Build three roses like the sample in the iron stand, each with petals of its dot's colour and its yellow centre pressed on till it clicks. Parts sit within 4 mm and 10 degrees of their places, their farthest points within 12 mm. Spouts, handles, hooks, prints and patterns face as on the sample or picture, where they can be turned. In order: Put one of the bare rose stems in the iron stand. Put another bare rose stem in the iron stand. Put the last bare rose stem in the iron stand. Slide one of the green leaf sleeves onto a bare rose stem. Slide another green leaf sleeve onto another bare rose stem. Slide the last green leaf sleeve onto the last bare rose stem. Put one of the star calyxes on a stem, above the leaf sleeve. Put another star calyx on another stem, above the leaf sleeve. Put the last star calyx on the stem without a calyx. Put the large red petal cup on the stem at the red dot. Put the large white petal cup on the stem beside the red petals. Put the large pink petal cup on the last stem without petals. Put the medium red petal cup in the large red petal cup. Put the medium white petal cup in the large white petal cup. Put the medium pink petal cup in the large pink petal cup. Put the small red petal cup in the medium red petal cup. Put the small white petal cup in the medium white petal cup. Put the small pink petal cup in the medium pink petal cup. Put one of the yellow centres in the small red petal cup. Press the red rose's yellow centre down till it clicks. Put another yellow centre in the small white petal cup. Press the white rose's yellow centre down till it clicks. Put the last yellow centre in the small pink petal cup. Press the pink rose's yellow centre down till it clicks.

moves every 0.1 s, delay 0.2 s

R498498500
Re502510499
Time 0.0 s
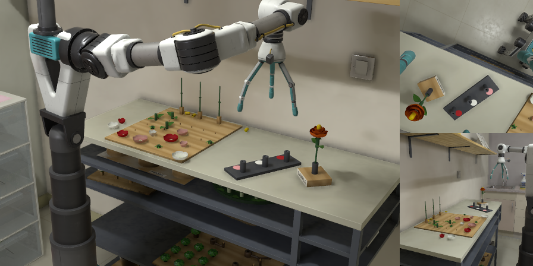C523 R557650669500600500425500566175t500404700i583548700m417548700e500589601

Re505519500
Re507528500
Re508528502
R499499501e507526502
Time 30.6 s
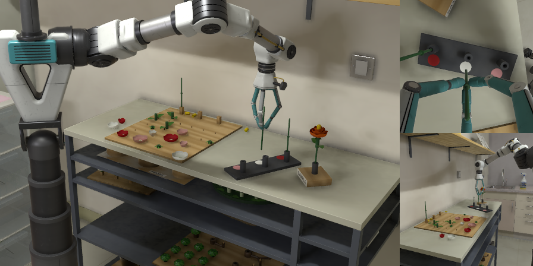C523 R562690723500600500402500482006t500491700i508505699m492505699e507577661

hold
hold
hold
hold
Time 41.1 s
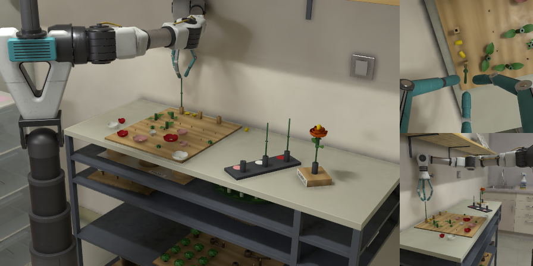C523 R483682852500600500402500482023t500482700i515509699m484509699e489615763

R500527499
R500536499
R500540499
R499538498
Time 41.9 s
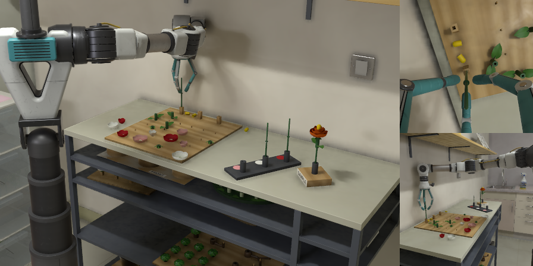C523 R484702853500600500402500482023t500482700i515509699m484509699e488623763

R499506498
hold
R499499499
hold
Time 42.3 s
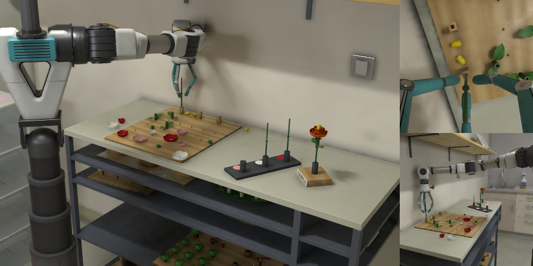C523 R484704853500600500402500482023t500482700i515509699m484509699e488624763

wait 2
Rt500506500i496498500m504498500
hold
Rt500506500i496497500m504498500
Rt500504500i496497500m504498500
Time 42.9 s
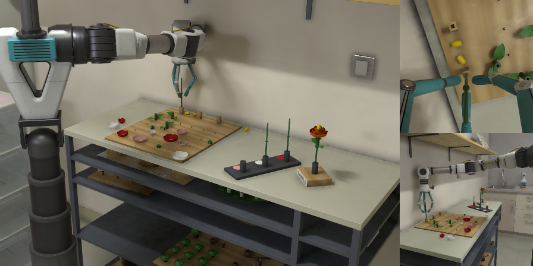C523 R484704853500600500402500482014t500487700i512507699m488507699e488624763

Rt500502499i499499499m502499499
Rt500502499i499499499m502499499
Ri499500500m501499500
hold
Rt500501500
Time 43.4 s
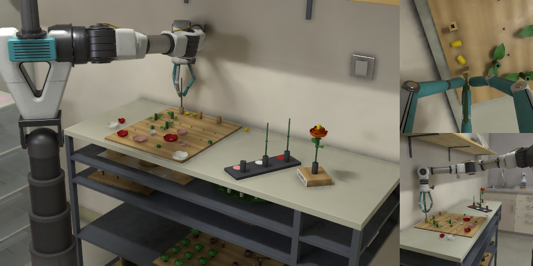C523 R484704853500600500402500482007t500491699i509505698m491506699e488624763

hold
hold
R499492498i500499500
R499484498
R499473498
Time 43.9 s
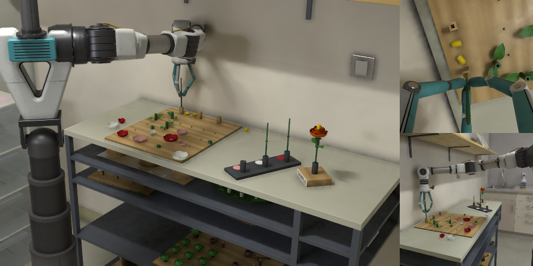C523 R484704853500600500402500482006t500492699i509505699m491505699e488624763

R499467497i499500500
R501470491
R505478482
R512487466
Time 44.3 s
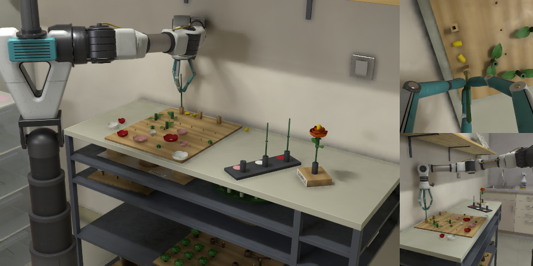C523 R484696853500600500402501482005t500492699i508505699m491505699e489621762

R518492452
R523495441
R524496435
R525497433
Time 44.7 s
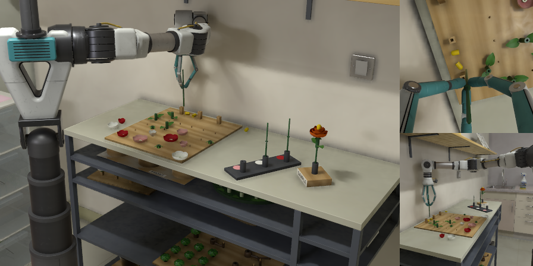C523 R489692839501600501402501482005t500492699i508505699m491505699e500619749

R524497433
R525497433
R525497433
R525497432
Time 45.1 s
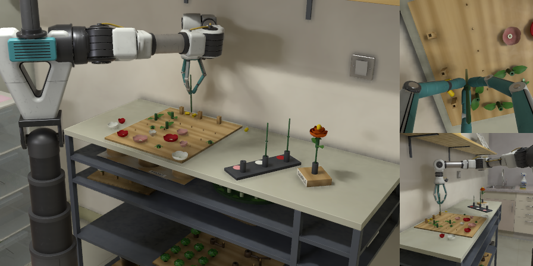C523 R498692817501600501402501482005t500492699i508505699m491505699e512614728

R525497432e515477439
R525497433e510478438
R525497433e506480437
R525497433e502478438
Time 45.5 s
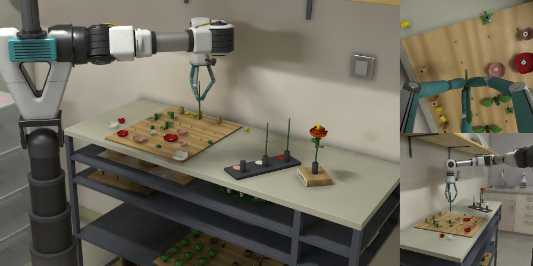C523 R507691795501600501402501482005t500492699i508505699m491505699e518606707

R525497433
R525497433
R525497433
R525497433e488483443
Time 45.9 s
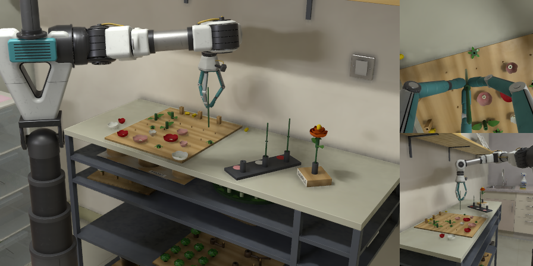C523 R515691776501600501402501482005t500492699i508505699m491505699e518598685

R525498433e485486444
R525498433e483489447
R525498433e480490447
R525497434e479493450
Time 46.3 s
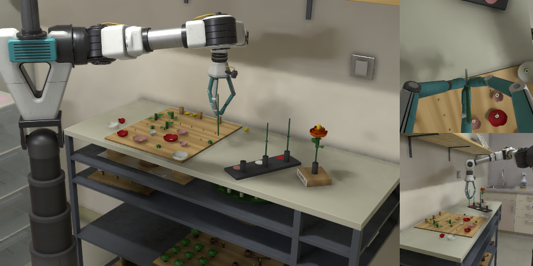C523 R525690751501600500402501482005t500492699i508505699m491505699e513591665

R525497434e478496453
R525497436e478498458
R523498439499500500500e478500461
R520498446
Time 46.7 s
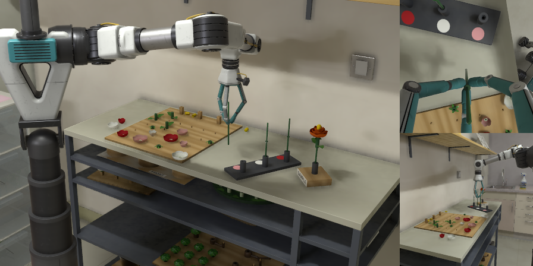C523 R533690732500600501402500482005t500492699i508505699m491505699e505589648

R516498455
R512498467
R508498477
R504499488
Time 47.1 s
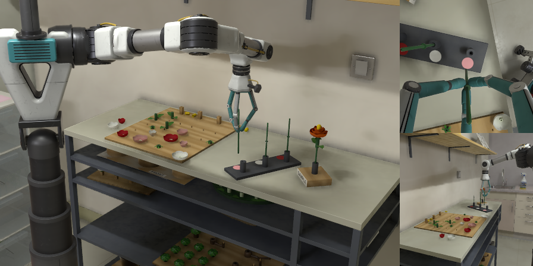C523 R540689712500600500402500482005t500492699i508505699m491505699e499588637

hold
hold
hold
hold
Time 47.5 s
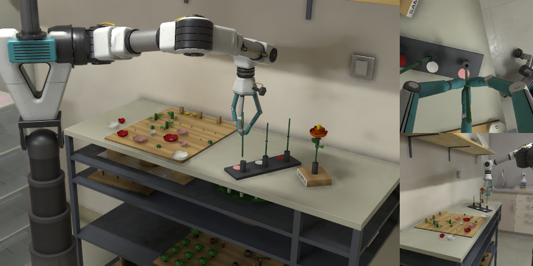C523 R542690709500600500402500482005t500492699i508505699m491505699e497588636

hold
hold
R499499503
R499499504
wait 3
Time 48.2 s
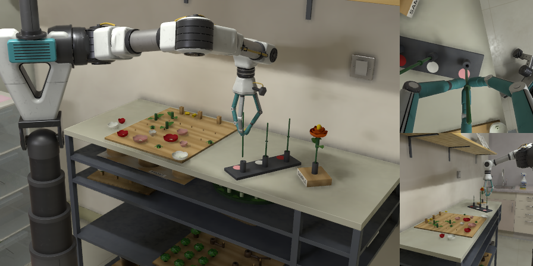C523 R542690710500600500402500482005t500492699i508505699m491505699e498588637

R499502497
R500506494
R500507494
R500506496
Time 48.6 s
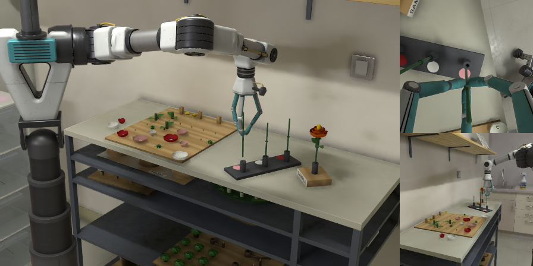C523 R542691709500600500402500482005t500492699i508505699m491505699e498588636

R499505499
R499505501
R499506501
R499507501
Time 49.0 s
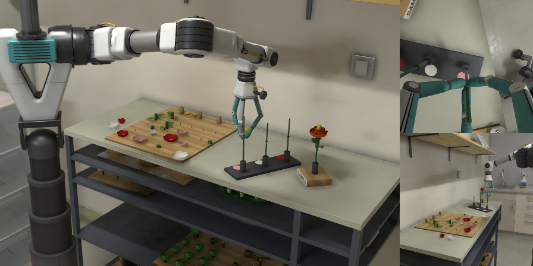C523 R542693708500600500402500482005t500492699i508505699m491505699e498589636

R499509501
R500512501e506512504
R500515501
R500518501
